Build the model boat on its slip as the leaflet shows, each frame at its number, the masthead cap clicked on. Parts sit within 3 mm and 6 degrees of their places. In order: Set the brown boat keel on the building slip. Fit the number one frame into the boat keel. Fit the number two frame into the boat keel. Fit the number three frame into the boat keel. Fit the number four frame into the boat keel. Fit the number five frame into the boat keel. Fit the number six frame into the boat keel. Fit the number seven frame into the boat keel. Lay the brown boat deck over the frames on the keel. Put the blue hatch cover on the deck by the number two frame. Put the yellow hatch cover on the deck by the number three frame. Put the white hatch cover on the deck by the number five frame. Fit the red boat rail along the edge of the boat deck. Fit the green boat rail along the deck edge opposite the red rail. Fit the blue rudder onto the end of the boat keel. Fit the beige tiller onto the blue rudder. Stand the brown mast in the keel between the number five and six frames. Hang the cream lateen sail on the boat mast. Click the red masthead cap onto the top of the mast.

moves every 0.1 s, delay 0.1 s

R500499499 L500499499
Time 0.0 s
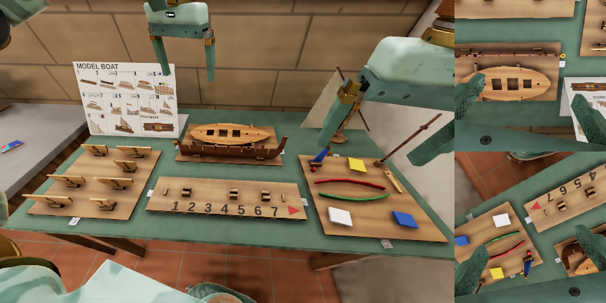C548 R552543288500600499404500529110e611499249 L477538348501600500404501529110e418504310 E517547

R500497499 L500497499
R499491498e499494499 L499490498e500486494
R499483498501500500500e498486497 L499482498501500500500e501475490
R499475497e497480495 L499474497e503469489
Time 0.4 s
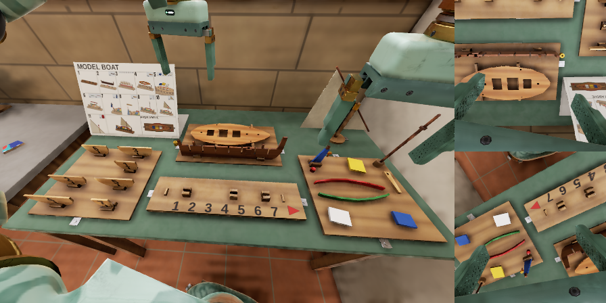C548 R552542288500600499404500529110e611499249 L477537348501600501404501529110e419502309 E517547

R500472498e496477495 L499471498e505470490
R500474500e495477495 L500473500e505472492
R500478500e496478495 L500478500e504475493
R500480499e497479496 L500481499e503478494
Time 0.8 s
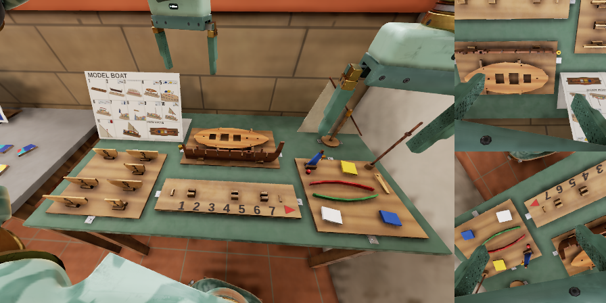C548 R553541293500600500404500529110e611499251 L479536353501600501404500529110e422499310 E517547

R500478500e496478495 L500478499e504478495
R500479500e496479496 L500479500e504479495
R500480500e497480497 L500480500e504480496
R500480500e497480497 L500481501e504479496
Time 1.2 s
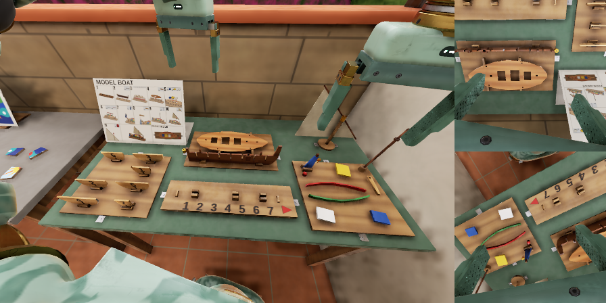C548 R554541296500600500404500529110e610500253 L480536356501600501404500529110e424500312 E517547

R500483500e497481497 L500484501e503481497
R500491500499500500500e499486499 L500490500500500500500e502487499
R501498501 L500497500
L500500501
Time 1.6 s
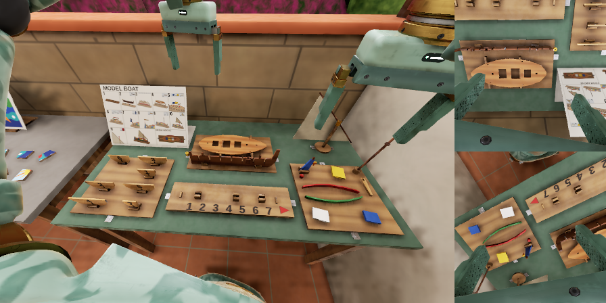C548 R555544299500600499404501529110e610500255 L481539359501600501404500529110e426501314 E517547

hold
hold
hold
R499498499 B501499503
